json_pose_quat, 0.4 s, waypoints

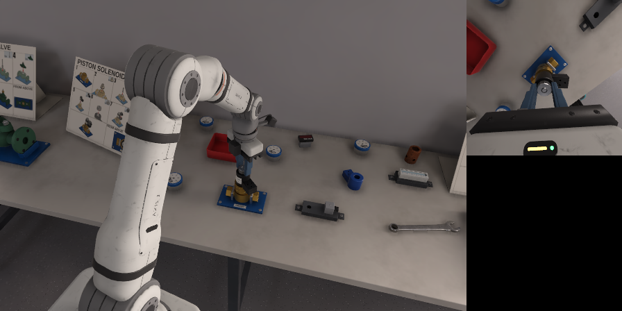R 567 -32 146, 0 0 -100, -51 -86 0, 29. Base. Camera -113 -298 849, 68 30 -67, 41 -91 1
{"arm": {"position": [0.567, -0.032, 0.146], "rotation": [0.001, 0.965, -0.264, -0.001], "gripper": 0.029}, "base": [0.000, 0.000, 0.000]}

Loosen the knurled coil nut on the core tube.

{"arm": {"position": [0.568, -0.031, 0.146], "rotation": [-0.001, 0.985, -0.171, -0.002], "gripper": 0.040}}
